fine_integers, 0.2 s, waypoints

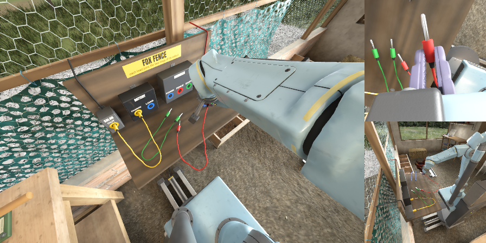R 244 432 158, 36 21 -91, 54 -84 1, 12. Camera -18 240 507, 33 43 -84, 80 -60 0
24423,43180,15838,-28488,-8312,-6334,1205

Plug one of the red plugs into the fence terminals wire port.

29321,44713,16838,-27235,-10875,-6076,0
